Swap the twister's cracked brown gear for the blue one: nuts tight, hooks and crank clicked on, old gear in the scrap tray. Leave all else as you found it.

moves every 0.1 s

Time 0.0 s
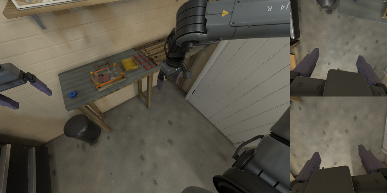C557 R529596330500600500584500554094e594512294 L396578297500600500584500555094e429519228 E467556

hold
R500498500 L500498500
R500494500e500494500 L500494500e500494500
R500488500e500487500 L500487500e499486499
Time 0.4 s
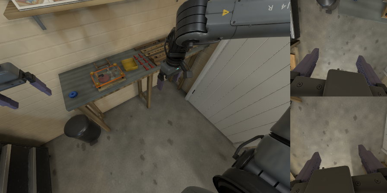C557 R529596330500600500584500554094e594513294 L396578297500600500584500555094e429519228 E467556

R500482500e500481500 L500481500e500481500
R500477500e500479499 L500477500e503481502
R500474500e499478498 L500475500e503480502
R500476500e500478499 L500477501e501479501
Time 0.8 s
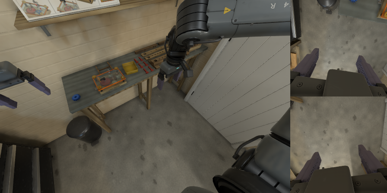C557 R529595330500600500584500555094e594512293 L396576297500600500584500555094e430520229 E467556

R500478500e500478500 L500478501e500479500
R500478500e500478500 L500478500e500478500
R500478500e500478500 L499478500e500478499
R500478500e500478500 L499477500e500478499
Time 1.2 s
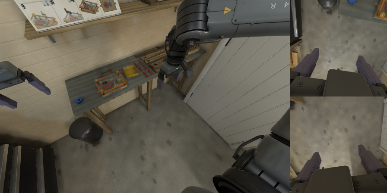C557 R529595330500600500584500554094e594513294 L396577297500600500584500555094e430520229 E467556

R500479500e500478500 L500478500e500478500
R500479500e500478500 L500478500e500478500
R500477500e499478500 L500478500e500478500
R500477500e500478500 L500478500e500478500
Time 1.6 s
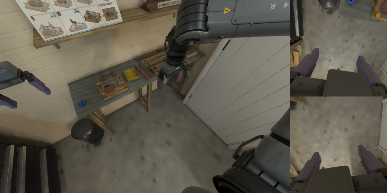C557 R529595330500600500584500554094e594513294 L396577297500600500584500555094e430520229 E467556

R500478500e500478500 L500478500e500478500
R500480500e500479501 L500480500e500479501
R500484500e500481502 L500484500e497479498
R500490500e500486502 L500490500e496484497
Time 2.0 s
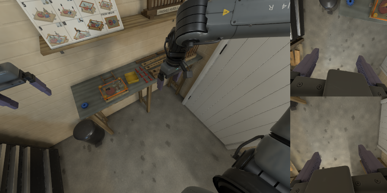C557 R529596330500600500584500554094e594513294 L396578297500600500584500555094e429519229 E467556

L500495500
hold
hold
hold
hold
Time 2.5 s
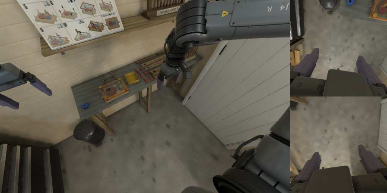C557 R529597330500600500584500554094e594512294 L396578297500600500584500555094e429518228 E467556

L500500500 B500500499
B503499492
B509497478
B516495462
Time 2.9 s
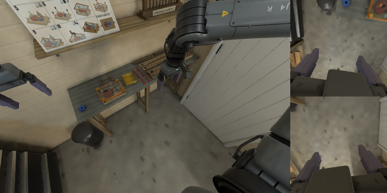C557 R529597330500600500584500554094e593512294 L396578297500600500584500555094e428518226 E467556

B521492449
B524491439
B526490433
B527489431
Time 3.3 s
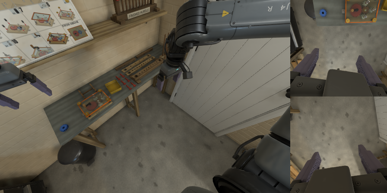C557 R529597330500600500584500554094e592512294 L396578297500600500584500555094e428518224 E467556

B527489433
B525491438
B521493448
B515494460
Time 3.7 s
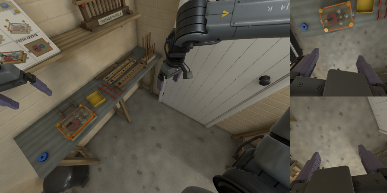C557 R529597330500600500584500554094e593512294 L396578297500600500584500555094e429519226 E467556

B509496475
B504499490
hold
hold
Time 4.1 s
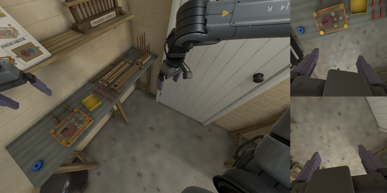C557 R529597330500600500584500554094e594512294 L396578297500600500584500555094e429519228 E467556

hold
hold
hold
E508500
E532500
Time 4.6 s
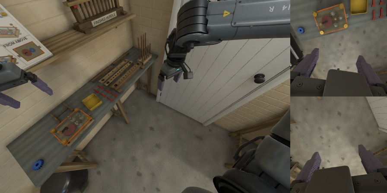C557 R531597330500600500585500553094e595512292 L397578299500600500585500553094e429518230 E468556

E564500
E592499
E604499
E596499
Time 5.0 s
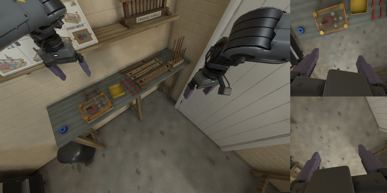C556 R565597311500600500598500518094e612512253 L430578332500600500598500518094e433519256 E490556

E568500
hold
hold
hold
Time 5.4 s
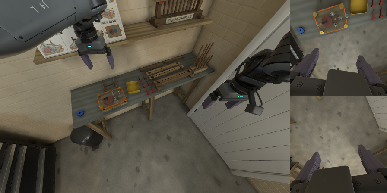C556 R579597298500600500600500500094e614512233 L449578342500600500600500500094e439519267 E500556

hold
hold
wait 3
L501503500500502500500
L503506501499505499500
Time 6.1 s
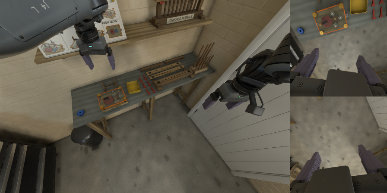C556 R579597298500600500600500500094e614512232 L450579343500600500600500498094e439519268 E500556

L504510501499508498500
L506514501499511497500
L508518501498514496500
L512521502498517494500
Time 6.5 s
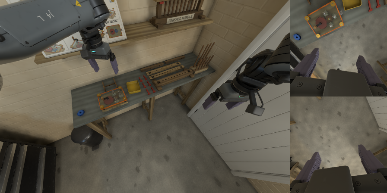C556 R579597298500600500600500500094e614512232 L453586343505600497598494479094e437521269 E500556

L514523502499520493500e488513508
L515526501500523492500e485515509
L519527501501525490500e483515508
L522527500502527489500e482517508
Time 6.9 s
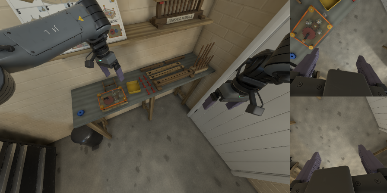C556 R579597298500600500600500500094e614512232 L461597344517598493582482446094e431527273 E500556

L525526500504529487500e481519508
L527525500506530485500e479520507
L530522500509531483500e477522506
L532518501512531482500e476524506
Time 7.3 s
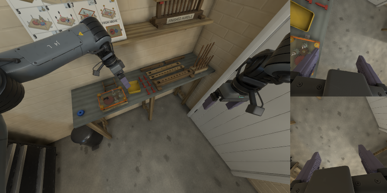C556 R579596298500600500600500500094e614512232 L473608344536593491543476413094e423535276 E500556

L533513501515531480500e475526505
L533506503519530479500e474527503
L532499504523528478500e471529500
L529490507527526477500e470530498
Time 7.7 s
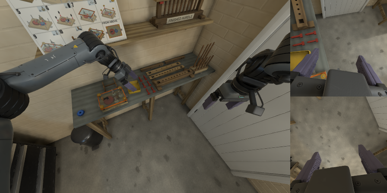C556 R579596298500600500600500500094e614512232 L488609345561579497495500400094e412547278 E500556

L524483510531524478500e469531496
L519476514535520479500e471531494
L514472517538516481500e472533493
L510470520542511483500e474531490
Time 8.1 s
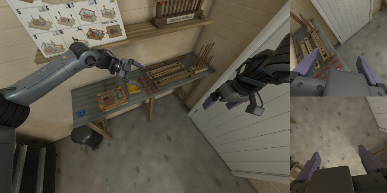C556 R579597298500600500600500500094e614512232 L495599352582555513476556421094e400561276 E500556

L507469523545507485500e477533490
L506469523547501488500e481537489
L506470522548495489500e484537490
L506473517544491489500e488535489
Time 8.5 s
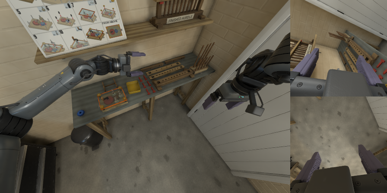C556 R579597298500600500600500500094e614512232 L498585361589520541489597478094e391575271 E500556

L504475510537487489500e493534491
L500478503530484489500
L494480498525482487500
L487481494520480486500
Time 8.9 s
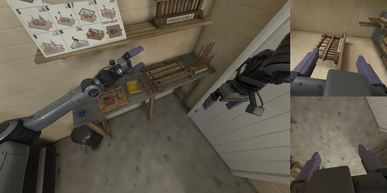C556 R579597298500600500600500500094e614512232 L496575362575482563506598521094e389589267 E500556

L478484491515479486500
L467489491510477485500
L456495492505474485500
L445505493499470485500
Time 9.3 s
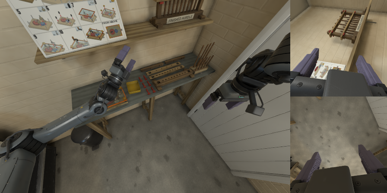C556 R579597298500600500600500500094e614512232 L479571359541461582515592537094e387602261 E500556

L435516495493468486500
L433527498486469488500
L436534500481472490500e505525487
L443539500478477491500e506523488
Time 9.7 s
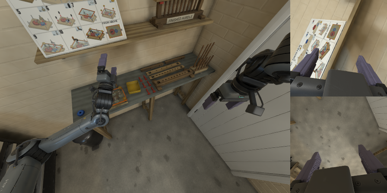C556 R579597298500600500600500500094e614512232 L450583358496479598516596522094e388613254 E500556

L450542498476481493500e506519490
L456542496475483494500e507516492
L462542493475486494500e507514493
L468541490476489494500e506512493
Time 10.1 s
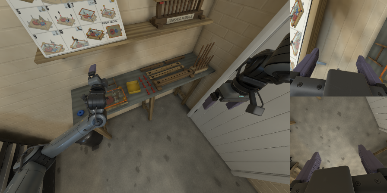C556 R579596298500600500600500500094e614512232 L431601355473516595523597490094e389620250 E500556

L472539486477490494500e505511494
L475537484478492493500e504509494
L479534482479494493500e503508494
L483531481480495494500
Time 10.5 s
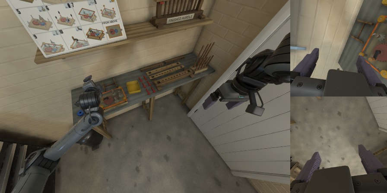C556 R579597298500600500600500500094e614512232 L421617348466548581534586463094e392625246 E500556

L487528480482496494500
L489525480483497493500
L491522480485498493500
L494520482487498494500
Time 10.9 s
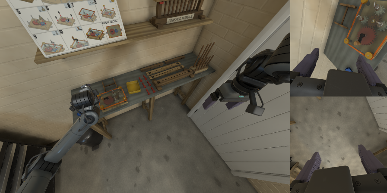C556 R579596298500600500600500500094e614512232 L417628339470570565544571445094e393629243 E500556

L495517483489499495500
L496513485490499495500
L498511487491499496500e499500499
L499508490493500497500e498499499
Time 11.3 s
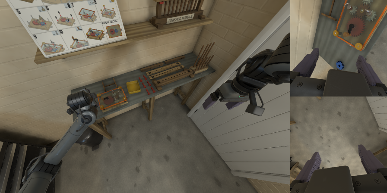C556 R579596298500600500600500500094e614512232 L415633333474580554549559436094e393630241 E500556

L499506492495500497500
L500504494497500498500
L500502497
L499501499499500500500
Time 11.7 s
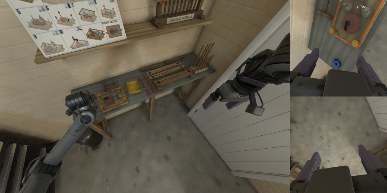C556 R579597298500600500600500500094e614512232 L415635331476583551550555434094e393631240 E500556

hold
hold
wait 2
R501500500
R503499501501501501500
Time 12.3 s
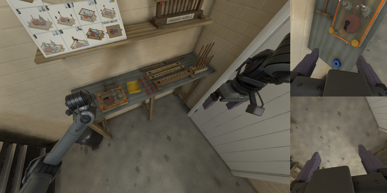C556 R579597298500600500600500500094e614512232 L415635331476583550550555433094e393631240 E500556

R506499503502502501500
R509498503503503501500
R511498504503504502500
R514498505504505503500
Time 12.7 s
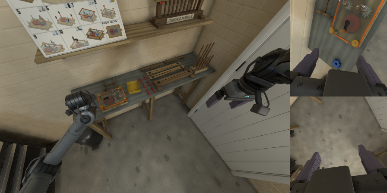C556 R583596300497600505600503494094e617514230 L415635331476583550550555433094e393631240 E500556

R516498505505506503500
R518497506505507503500
R521498506506508503500
R523499506507508504500
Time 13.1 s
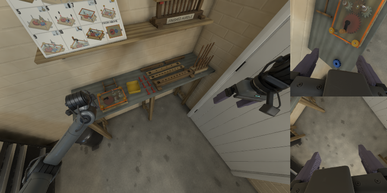C556 R592595302493599514598509484094e624518224 L415635331476583550550555433094e393631240 E500556

R524501506507509505500e518516482
R525503506507510506500
R526504506507510506500
R526507506507510507500
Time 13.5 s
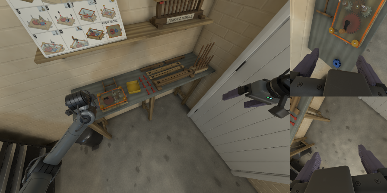C556 R603596305487596526594521471094e633527216 L415635331476583550550555433094e393631240 E500556

R525510506507510507500
R523513506507511507500e517531486
R520515507507511508500e516534486
R517518508506510509500
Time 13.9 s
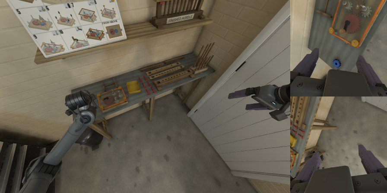C556 R613602308480590538584535460094e641542209 L415635331476583550550555433094e393631240 E500556

R513522509506510510500 L500500500
R508525511505510510500
R501528513505509510500e507545498
R495529515505508510500e504547503
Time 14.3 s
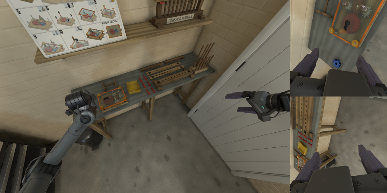C556 R615614313473583548571551452094e646562207 L415635331476583550550555433094e393630240 E500556

R487529518504507511500e501553509
R479529521503506511500e496554514
R471528524503505510500e492550518
R462526526503504510500e488548522
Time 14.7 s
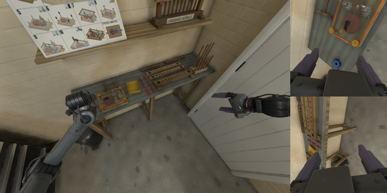C556 R605627323464576555558564449094e644585213 L415635331476583550550555433094e393630240 E500556

R456523527502503510500e484546525
R452520529502502510500e479544529
R450517530502503509500e475541531
R450515530501504508500e471538532
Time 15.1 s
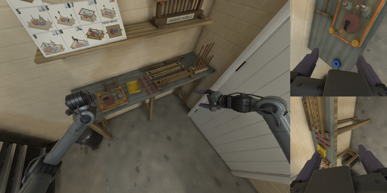C556 R583635336456568558545573449094e635605226 L415635331476583550550555433094e393630240 E500556

R450513531500504507500e467534533
R447511530500504507500e464530533
R443508527499504506500e461527532
R440505524499503505500e458523532
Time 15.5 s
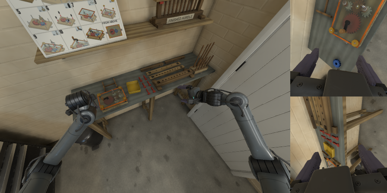C556 R559639348453565560535576445094e619618240 L415635331476583550550555433094e393630240 E500556

R436501521499501505500e456518531
R433498518499501504500e454514530
R431494515498500503500e453510529
R431491512498500502500e452506528
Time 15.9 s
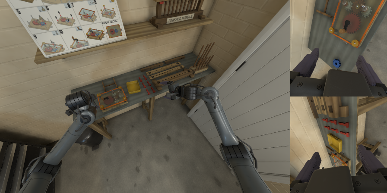C556 R529638356449563559530577443094e599625254 L415635331476583550550555433094e393630240 E500556

R437489512499501501500e452502525
R446489515499502500500e452498522
R457490519499504498500e453494520
R465493521498505496500e454491518
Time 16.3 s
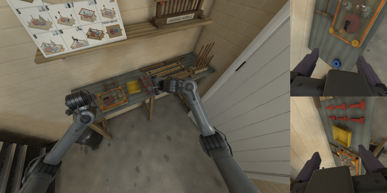C556 R507634364453565559529575440094e578624265 L415635331476583550550555433094e393630240 E500556

R471496519496506494500e455489516
R473499514495505493500e457487513
R472501508494503493500e460486510
R471502502493502493500e462485508
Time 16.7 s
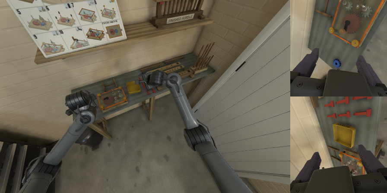C556 R494634369463575556532566432094e559618271 L415635331476583550550555433094e393630240 E500556

R470503497493501492500e464485506
R470503493493500492500e466485504
R472502489493499492500e468485502
R473502486493498492500e471485501
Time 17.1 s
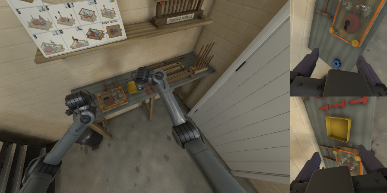C556 R481634365473584546540554426094e543611273 L415635331476583550550555433094e393631240 E500556

R475502485493497492500e474485500
R477502484494497493500e477487499
R479501484495497494500e480488498
R482501485495497494500e482489498
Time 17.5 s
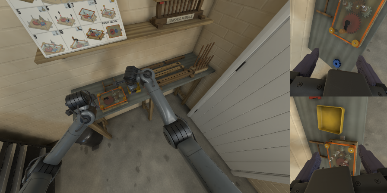C556 R471635358480591537549542424094e533605273 L415635331476583550550555433094e393631240 E500556

R485501486495497495500e484490498
R488501488496497496500e487492498
R490500490498498496500e490494498
R493500493498499497500e493496498
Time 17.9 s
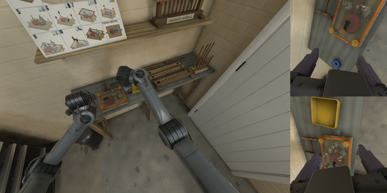C556 R466636353485593532554535424094e527602272 L415635331476583550550555433094e393630240 E500556

R495500495
R498500498499499499500
hold
hold
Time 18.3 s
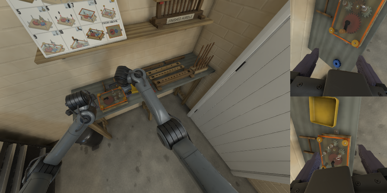C556 R465636353486594530556533424094e526601271 L415635331476583550550555433094e393631240 E500556

hold
L498507509491516506460
L495515519482532513460
L495519523479540514460
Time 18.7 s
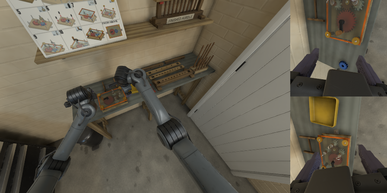C556 R465636353486594531555533424094e526601271 L414639336480588542520546413094e400634243 E500556

L493519522479543513500
L493519522480545511500
L493517524482546509460
R500500500 L493515525483547507464e532490526
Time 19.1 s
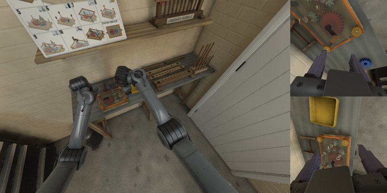C556 R465636353485594531555533424094e526601271 L410647346489596525452516414054e416635252 E500556

L492512525483547505500e529483529
L492508526484548503500e521473533
L492504526486548500500e510462536
L493501524489542498500e499455534
